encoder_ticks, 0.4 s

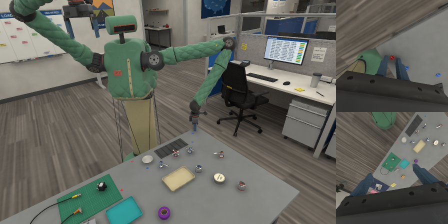R joints 140 22 -103 90 -45 98 -114, 641 35 805, 0 0 -100, 0 100 0, 110. L joints 25 105 -89 137 41 -40 -34, 225 548 15, 0 0 -100, 100 0 0, 22. Torso joints 785. Camera 1520 507 902, -87 -11 -49, -10 99 -6
3637,2298,881,3073,1541,3160,752,110,2333,3239,1032,3602,2518,1592,1661,22,785

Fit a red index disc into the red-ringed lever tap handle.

3637,2298,882,3073,1541,3160,752,110,2332,3234,1030,3599,2513,1591,1666,22,785
